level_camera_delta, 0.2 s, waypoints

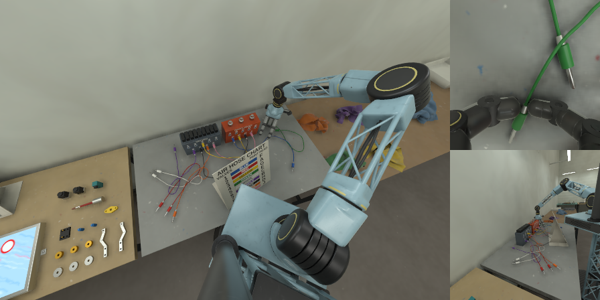R 320 862 667, -1 100 -3, -42 -3 -91, 8, tips 0 -18 158, 30 124 157, 0 14 160, -30 125 157. Camera 867, 0 89 46, 100 0 0

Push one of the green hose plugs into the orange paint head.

R500500500500500500492t500503500i500500500m500495500r500500500
